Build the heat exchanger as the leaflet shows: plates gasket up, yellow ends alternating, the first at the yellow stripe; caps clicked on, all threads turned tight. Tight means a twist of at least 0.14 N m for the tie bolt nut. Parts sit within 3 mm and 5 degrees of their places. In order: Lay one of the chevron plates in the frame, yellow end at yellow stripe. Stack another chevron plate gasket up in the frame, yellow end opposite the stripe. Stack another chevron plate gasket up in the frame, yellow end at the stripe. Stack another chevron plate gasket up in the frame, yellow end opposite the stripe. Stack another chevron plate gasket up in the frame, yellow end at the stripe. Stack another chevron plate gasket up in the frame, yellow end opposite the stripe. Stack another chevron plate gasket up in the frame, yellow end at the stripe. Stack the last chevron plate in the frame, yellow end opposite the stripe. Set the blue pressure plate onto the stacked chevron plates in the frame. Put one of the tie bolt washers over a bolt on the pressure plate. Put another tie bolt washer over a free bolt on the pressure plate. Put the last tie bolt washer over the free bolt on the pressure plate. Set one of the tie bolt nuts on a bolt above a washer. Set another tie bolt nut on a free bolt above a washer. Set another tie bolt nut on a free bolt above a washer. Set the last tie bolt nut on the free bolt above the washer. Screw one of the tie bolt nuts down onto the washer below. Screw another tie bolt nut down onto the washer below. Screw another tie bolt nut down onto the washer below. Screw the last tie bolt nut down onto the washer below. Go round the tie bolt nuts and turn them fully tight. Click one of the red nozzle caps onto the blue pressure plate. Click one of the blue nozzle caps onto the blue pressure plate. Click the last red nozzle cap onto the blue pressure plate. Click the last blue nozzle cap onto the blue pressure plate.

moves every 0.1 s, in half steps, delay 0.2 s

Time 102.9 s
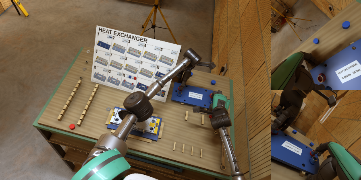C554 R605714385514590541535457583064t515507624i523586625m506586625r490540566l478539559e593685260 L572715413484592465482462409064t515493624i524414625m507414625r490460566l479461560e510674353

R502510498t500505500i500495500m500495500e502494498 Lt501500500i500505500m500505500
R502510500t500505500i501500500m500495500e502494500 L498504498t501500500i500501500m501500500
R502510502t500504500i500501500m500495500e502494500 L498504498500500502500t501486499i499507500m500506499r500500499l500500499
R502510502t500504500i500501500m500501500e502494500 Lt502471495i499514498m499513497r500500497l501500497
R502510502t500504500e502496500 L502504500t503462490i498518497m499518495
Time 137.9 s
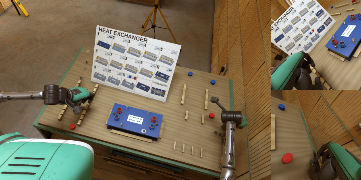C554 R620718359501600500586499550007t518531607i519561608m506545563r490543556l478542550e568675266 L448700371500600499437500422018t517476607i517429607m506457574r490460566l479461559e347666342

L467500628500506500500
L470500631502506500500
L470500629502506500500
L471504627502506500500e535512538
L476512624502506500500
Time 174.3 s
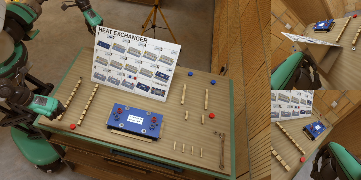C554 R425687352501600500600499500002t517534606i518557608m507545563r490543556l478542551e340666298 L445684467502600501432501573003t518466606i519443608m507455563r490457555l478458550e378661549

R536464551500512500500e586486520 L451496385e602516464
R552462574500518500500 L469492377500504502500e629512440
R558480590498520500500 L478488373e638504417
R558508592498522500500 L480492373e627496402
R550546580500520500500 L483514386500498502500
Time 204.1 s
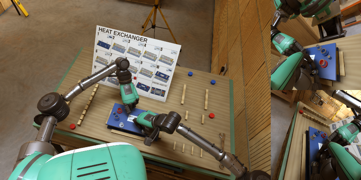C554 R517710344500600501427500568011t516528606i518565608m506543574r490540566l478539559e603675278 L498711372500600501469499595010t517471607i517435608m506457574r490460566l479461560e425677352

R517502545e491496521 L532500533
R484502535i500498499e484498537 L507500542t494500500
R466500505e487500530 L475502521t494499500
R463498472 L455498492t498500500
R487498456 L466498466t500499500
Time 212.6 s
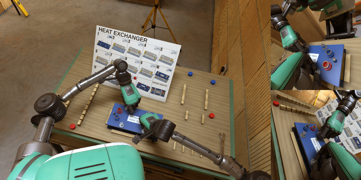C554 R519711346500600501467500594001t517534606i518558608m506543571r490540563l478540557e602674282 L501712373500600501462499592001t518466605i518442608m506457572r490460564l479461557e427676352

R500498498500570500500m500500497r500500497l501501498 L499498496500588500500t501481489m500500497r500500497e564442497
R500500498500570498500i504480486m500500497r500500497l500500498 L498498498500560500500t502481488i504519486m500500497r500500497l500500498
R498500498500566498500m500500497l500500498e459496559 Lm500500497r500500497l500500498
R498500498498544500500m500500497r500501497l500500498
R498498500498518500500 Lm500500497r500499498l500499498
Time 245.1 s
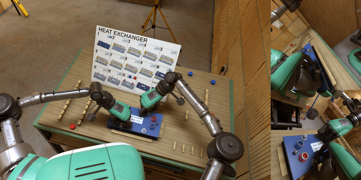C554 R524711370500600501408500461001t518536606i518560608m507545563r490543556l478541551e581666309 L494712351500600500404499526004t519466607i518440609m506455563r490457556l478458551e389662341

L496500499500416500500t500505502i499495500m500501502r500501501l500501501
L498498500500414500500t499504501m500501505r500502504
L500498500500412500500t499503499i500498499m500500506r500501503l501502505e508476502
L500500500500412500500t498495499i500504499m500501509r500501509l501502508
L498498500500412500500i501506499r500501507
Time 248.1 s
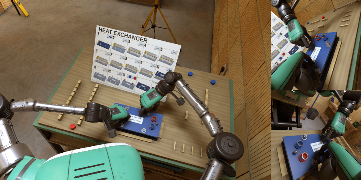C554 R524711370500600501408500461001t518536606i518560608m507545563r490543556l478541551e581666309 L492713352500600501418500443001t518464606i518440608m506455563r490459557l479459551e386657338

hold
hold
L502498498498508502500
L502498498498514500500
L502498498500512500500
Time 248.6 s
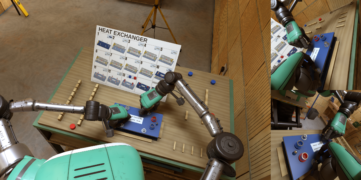C554 R524711370500600501408500461001t518536606i518560608m507545563r490543556l478541551e581666309 L493713352500600501413500450001t518464606i518440608m506455563r490458556l478458551e385657338

hold
hold
L502498498500508500500
L504498499500516500500e500496500
Re500494500
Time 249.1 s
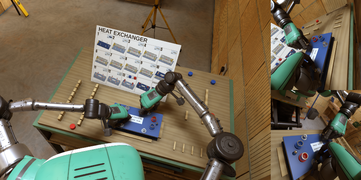C554 R524711370500600501408500461001t518536606i518560608m507545563r490543556l478541551e581666309 L493713352500600501411500455001t518464606i518440608m506455563r490458556l478458551e385658337

hold
hold
hold
L503498497500498502500t500486492i503515491r500499500
L503500495500494502500t500495497i501505497
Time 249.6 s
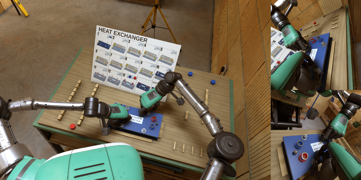C554 R524711370500600501408500461001t518536606i518560608m507545563r490543556l478541551e581665309 L493713352500600501408501461001t518464606i518440608m506455563r490458556l478458551e385657337

L503500495500488502500t500501500i499500500r500501500
L504500493498480500500t501498498i500504498m500502511r500502510l501503509
L501500494498456500500t502490494i502511494m500502509r500502507l501502507
L498500498500438502500t503482489i504517490m500501504r500500503l500501503
L500498498500454502500t503480488i504519488m500500497r500500497l500500498
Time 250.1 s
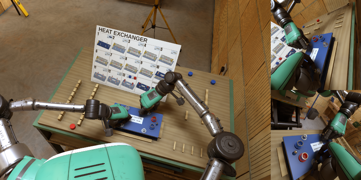C554 R524711370500600501408500461001t518536606i518560608m507545563r490543556l478541551e581665309 L493713351500600500417500445001t517465606i518440608m506457571r490460563l479461557e386657338

Lr500500497l500500498
L500498500500500500500m500500497r500500497l501499498
Lm500500497r500500497l501499498
L500500500500504500500m500500497l500499498
L500500500500506500500i504519487m500500497r500499498l500500498
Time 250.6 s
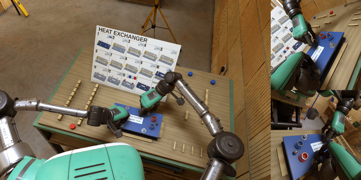C554 R524711370500600501408500461001t518536606i518560608m507545563r490543556l478541551e581665309 L493713351500600500429500430000t516464606i519441608m506457567r490459560l479460554e389656340

L500498500500516500500
L500498500500526500500m500499499r499499499l500499499e488498491
L502498500502530500500
L502498498500528500500m500498499r499499499l500499499
L502498498500518500500
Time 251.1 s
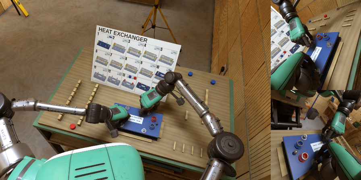C554 R524711370500600501408500461001t518536606i518560608m507545563r490543556l478541551e581665309 L493713352499600501418500443001t518464606i518441608m506456564r490458557l478459552e386656338

L502498498500508500500
hold
hold
L502500498500510500500
L502500498500518500500
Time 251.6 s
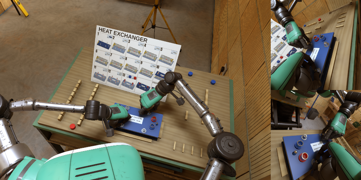C554 R524711370500600501408500461001t518536606i518560608m507545563r490543556l478541551e581665309 L493713352500600501414500450001t518464606i518441608m506455563r490458556l478459551e386657338

L503498497500514500500
hold
hold
L503500497500508502500
L503500497500516502500
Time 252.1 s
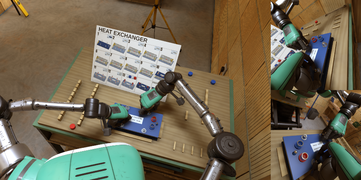C554 R524711370500600501408500461001t518536606i518560608m507545563r490543556l478541551e581665309 L493713352500600501410500457002t518464606i518441608m506455563r490458556l478459551e385657337

hold
hold
hold
R500500500500516500500 L503502497500510500500
R500500502500534500500 L503502497500516500500
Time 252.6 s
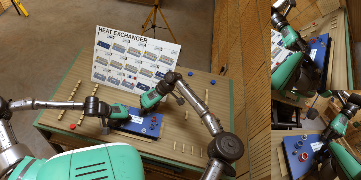C554 R524711370500600501408500461001t518536606i518560608m507545563r490543556l478541551e581665309 L493713352500600501407500463002t518464606i518441608m506455563r490458556l478459551e385657337

R500500502500542500500
R500500502500542500500
R500500502500542498500 L501500494498502502500
R500500502502538498500e523488476
R500500502502526500500
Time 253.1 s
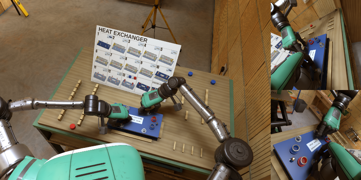C554 R524711370500600500401500489002t518535606i519559608m507545563r490543556l478541551e587666304 L493713352500600501405500470002t518464606i518441608m506455563r490458556l478459551e384658337

hold
hold
L503502497500508500500
L503502497500514500500
L503502497500512502500
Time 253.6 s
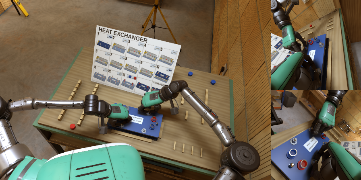C554 R524711370500600501400500504002t518535606i519559608m507545563r490543556l478541551e590664300 L493713352500600501404500472002t518464606i518441608m506455563r490458556l478459551e384658337

hold
hold
L501502496500508500500
L501502496500516500500
Lt500481488i504520486r500499499
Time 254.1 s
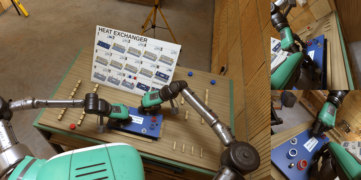C554 R524711370500600501400500504002t518535606i519559608m507545563r490543556l478541551e590664300 L493713352500600501403500477002t519464606i518441608m506455563r490458556l478459551e385658337

hold
hold
L500500500500500500500
hold
hold
hold
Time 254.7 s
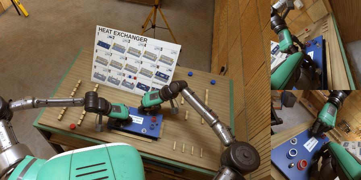C554 R524711370500600501400500504002t518535606i518559608m507545563r490543556l478541551e590664300 L493713352501600501401501483001t517464606i519441608m506455563r490457556l478459551e384659337

R500500500500514500500 L501500494500498502500t501488493i502513492
R500500500500526500500 L500502492498494502500t500498499i500502499
R500500500500532500500 L500502492498488502500t500501500i500499500
R500500500500532500500 L499502494500478502500t502498499i501504498m500502511r500503510l501502509
R500500500500522498500 L498502498500452502500t503489495i503512494m500502509r500502508l501502507
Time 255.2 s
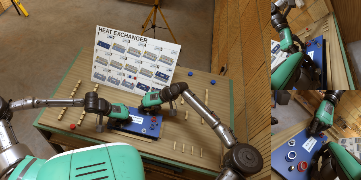C554 R524711370500600501402499518002t517535606i519559608m507545563r490543556l478541551e592664297 L493713351500600500402500478002t516465606i518440608m506455563r490457556l478459551e384659337

L498502500500432502500t504482489i504518488m500501504r500501504l500501503
R500500500500502500500 L498502500500450500500t504480487i504520486m500500497r500500497l500500498
L498500500500482500500i502520487r500500497
L498500500500500500500t505480488m500500497r500500497l501499498
Lm500500497r500499497l501499498
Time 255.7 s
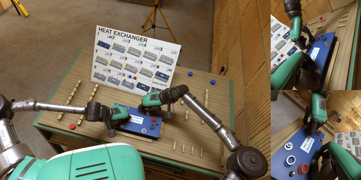C554 R524711370500600501404499527002t516535606i518559608m507545563r490543556l478541551e594663296 L493713351500600500416500445000t515464606i518441608m507457568r490459561l478460556e386658338

L500500500500504500500m500500497l501499498
L500500500500508502500
L500500500500516502500m500499498r500499498l500499498
Rt505519488 L500500500500526500500e495496495
L500500500500530500500t504482489i503518488
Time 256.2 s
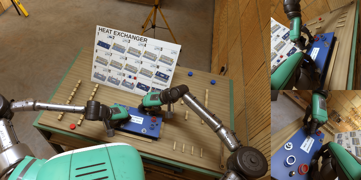C554 R524711370500600501404499527002t516535606i518559608m507545563r490543556l478541551e594663296 L493713351499600500413499451000t517464606i519441608m507456564r490458558l479459553e386658338

L500500498500528500500t503481488m500499499r500499499
L500500498500518500500t503480487i504519487
hold
hold
R500500500500510500500 L501500496500496500500t502484491i503515491
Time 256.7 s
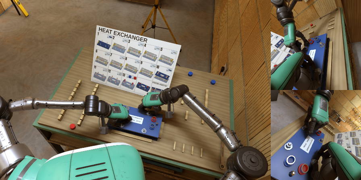C554 R524711370500600501404499527002t517535606i519559608m507545563r490543556l478541551e594663296 L493713352499600500405500468001t518464606i518441608m506455563r490457556l478458551e385658337

R500500500500516500500 L500500492500492500500t501494497i501506497
R500500500500512500500 L500500492500488500500t500501500i500499500
L502500492500482502500t501498499i501504498m500502511r500503510l500502508
L499498496500468502500t502490494i503512493m500502509r500502508l500502506
L498498500500460500500t503482489i504519488m500500504r500501503l500501503
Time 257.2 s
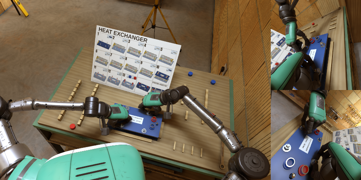C554 R524711370500600501406499534002t517535606i519559608m507545563r490543556l478541551e595663295 L493713351499600500408500460002t517465606i518440609m507456565r490458558l479459553e385658337

L498498500502474500500t503481488i504521486m500500497r500500497l501499498
Li503521486r500500497
L498498500500500500500m500500497r500500497l501499498
L498498500500504500500m500500497l500500498
L498500500500504500500m500500497r500499497l500500498
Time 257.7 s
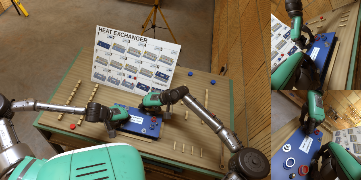C554 R524711370500600501406499534002t517535606i518559608m507545563r490543556l478541551e594663295 L493713351499600501417500445000t517464606i518440609m507457568r490460561l479460555e386657338

L500500500500506500500
L500498500500516500500t503481488m500499498l500499498
L500498500500526500500r499499498
L500498500500530500500e493496494
L500498500500528500500
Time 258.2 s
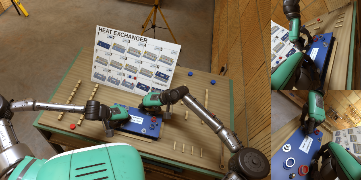C554 R524711370500600501406499534002t517535606i518559608m507545563r490543556l478541551e594663295 L493713351499600500412500453000t518464606i518441609m507456564r490459557l478459552e386657338

Rt505520488 L500498500500518500500
hold
L500500498
hold
R500500500500502498500 L500500498500502500500
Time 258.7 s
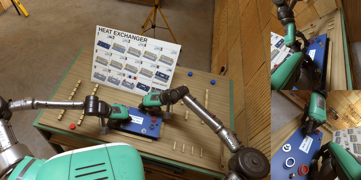C554 R524711370500600501406499534002t517535606i518559608m507545563r490543556l478541551e594662295 L493713351499600501405500468001t519464606i518441609m507456564r490458556l478458551e385657337

R500500500500508500500 L500500498500510500500
R498500498500514500500 L500500498500514500500
R498500498500512500500 L500500498500512500500
hold
hold
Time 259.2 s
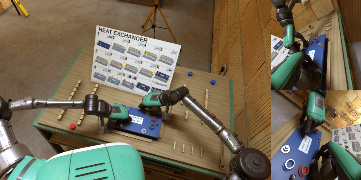C554 R524711370500600501408499540002t517535606i519559608m507545563r490543556l478541551e595662294 L493713351500600501403500474001t520464606i518440609m507456564r490458556l478458551e384658337

R498500500 L500500498500508500500
L502500500500514500500
L502500500500512500500
hold
L500500498
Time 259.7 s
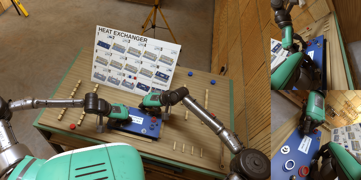C554 R524711370500600501409499541002t517535606i518559608m507545563r490543556l478541551e595662294 L493713352500600501402500481001t520464606i518441609m507456564r490458556l478458551e384658337

hold
R498500500500502500500 Lt499485491i504517489m500499499r500499500
R498500500500508500500 L501500496500498502500t499495498i501506497m500500499
R498500500500514500500 L501502496500494502500t500501500i500499500m500501500r500501500
L501502496500488502500t500502500m500501501r500501500
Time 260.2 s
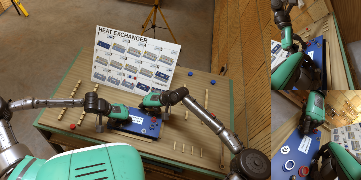C554 R524711370500600501409499542002t517535606i519559608m507545563r490543556l478541551e595662293 L493713351500600501402500480002t520464606i518441609m507455563r490457556l478458551e384658337

L500500498500480500500t498497498i501505497m500501511r500502510l501502508
L498500500500458500500t499488494i502513493m500500508r500501507l501502506
Rt506520487i504483489 L498500500500442502500t501481489i504519488m500500503r500500503l500501502e513482507
L498498500500458500500t502479488i504520487m500500497r500500497l500500498
L498498500500486500500r500500497
